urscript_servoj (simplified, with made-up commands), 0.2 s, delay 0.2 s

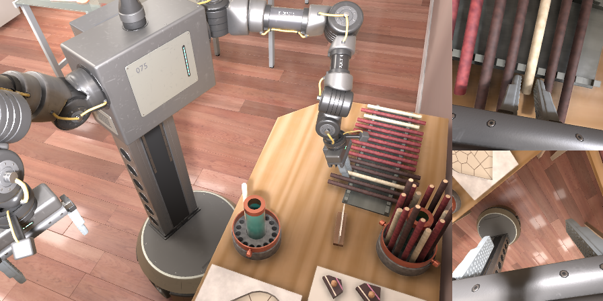R joints -13 140 18 102 -75 46 122, 420 -479 1248, 0 0 -100, 0 -100 0, 110. L joints 88 38 -123 102 -53 -30 -11, 554 319 825, 36 12 -93, 31 -95 0, 21. Torso joints 763. Base. Camera 901 -459 1813, -53 44 -73, 71 70 -10
right: servoj([-0.2291, 2.4411, 0.3068, 1.7771, -1.3087, 0.8084, 2.1356])
right: rq_move(0)
left: servoj([1.5430, 0.6593, -2.1392, 1.7839, -0.9304, -0.5168, -0.1865])
left: rq_move(207)
set_torso([0.763])
set_base([0.000, 0.000, 0.0000])

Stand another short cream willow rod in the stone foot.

left: rq_move(255)
set_base([0.000, 0.000, -0.0006])
